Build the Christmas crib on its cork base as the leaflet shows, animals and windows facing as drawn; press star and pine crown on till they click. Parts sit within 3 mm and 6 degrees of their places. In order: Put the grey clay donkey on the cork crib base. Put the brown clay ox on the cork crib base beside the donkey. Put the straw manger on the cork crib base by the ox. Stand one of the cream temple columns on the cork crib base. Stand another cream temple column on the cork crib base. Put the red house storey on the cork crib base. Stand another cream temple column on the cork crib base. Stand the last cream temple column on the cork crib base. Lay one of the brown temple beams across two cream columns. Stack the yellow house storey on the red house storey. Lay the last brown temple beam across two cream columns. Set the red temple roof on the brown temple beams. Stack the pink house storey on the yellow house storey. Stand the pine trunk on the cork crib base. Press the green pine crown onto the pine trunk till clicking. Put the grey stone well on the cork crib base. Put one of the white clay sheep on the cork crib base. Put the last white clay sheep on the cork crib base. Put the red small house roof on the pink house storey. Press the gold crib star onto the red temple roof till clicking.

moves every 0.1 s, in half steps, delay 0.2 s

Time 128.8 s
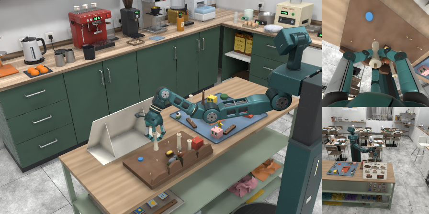C529 R484732587501600501577499564014t500485652i513508652m486508652e555702600

R502544500
R500524500
R500508500
hold
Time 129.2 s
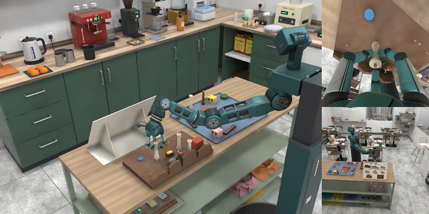C529 R484744586501600501577499564014t500485652i513508652m486508652e558711600

hold
R502502500498498502500
R504506502
R506508504498500502500
R504508502
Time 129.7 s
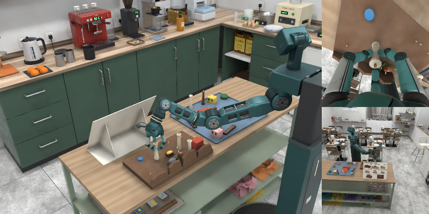C529 R484744586501600500577499564014t500485652i513508652m486508652e558712600

R502510500
R500510500
R500510500
R500510500
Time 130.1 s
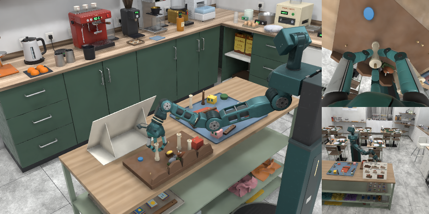C529 R485746586500600499577501564014t500485652i513508652m486508652e559715600

R500510500
R500508500
R500506500
hold
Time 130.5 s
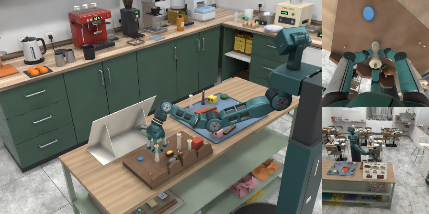C529 R485748586500600499577501564014t500485652i513508652m486508652e559716600

hold
Rt500504499i495497498m505497498
Rt500501500i499500500m501500500
Rt500499500i501500500m499500500
Rt500498500i501501500m499501500
Rt500498500i502501500m498501500
Rt500497500i502501500m497501500
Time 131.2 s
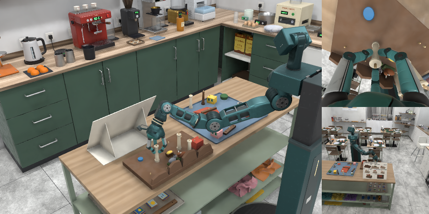C529 R484749586499600499577501564016t500484652i514508652m486508652e559716600

Rt500493500i506503500m494503500
hold
hold
hold
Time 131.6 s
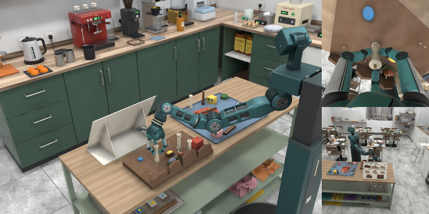C529 R485749586500600499577501564023t500480652i517510652m483510652e559716600

R500490500
R500474500
R500452502
R500432504
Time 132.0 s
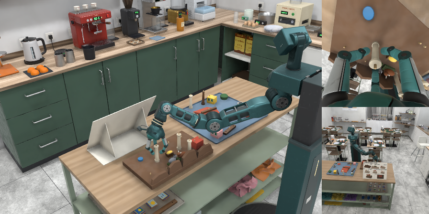C529 R485749586500600499577501564032t500476652i521512652m479512652e559716600

R498414510500502500500
R497402520500506500500
R495398536500510500500
R494402552498512502500
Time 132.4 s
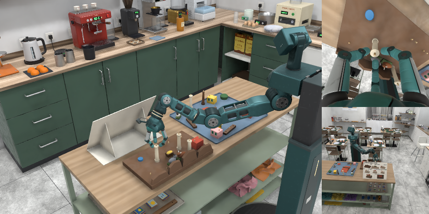C529 R484736587499600499577501564032t500476652i521512652m479512652e557709601

R492412566498516502500
R492426582500520500500
R493438592500522500500
R495450600500524502500
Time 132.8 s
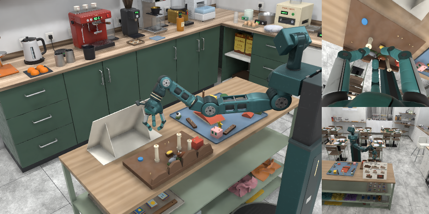C529 R483716597498600499582502557032t500476652i521512652m479512652e554694606

R499462606500524504500t500499500i501501500m499500500
R503470610500526504500
R507478610500526502500
R511484610500526502500
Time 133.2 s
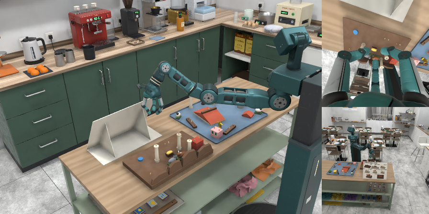C529 R482705618497600499591503542032t500476652i521512652m479512652e555683617

R515488610500526502500
R519492611500526502500
R523494611502526502500
R527498609502526502500
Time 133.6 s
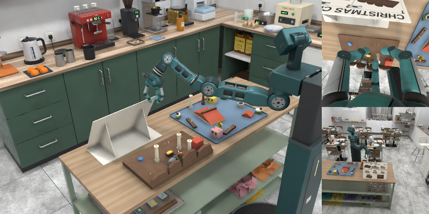C529 R484701641496600499597505524034t500475652i522513652m478512652e558678629

R531502607500526502500t500499500i501500500m499501500
R535504607500526504500
R539508605502526504500
R543512603502526502500
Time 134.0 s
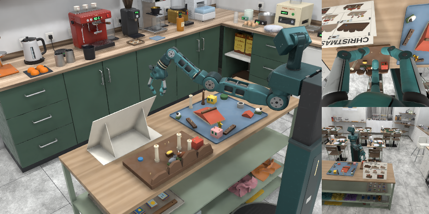C529 R490700664494600500600506505034t500475652i522513652m478513652e563677640

R547512603500526502500
R551514601500526502500
R555518596500526502500
R557522594500526502500
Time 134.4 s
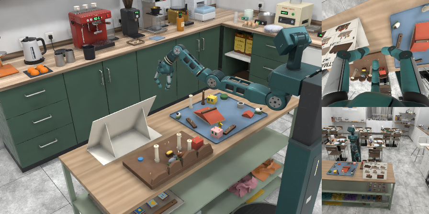C529 R499702686492600502599508487036t500474652i522513652m477513652e568679651

R559524592502526502500
R563528588502524502500
R565530584502524502500
R566536582500524500500
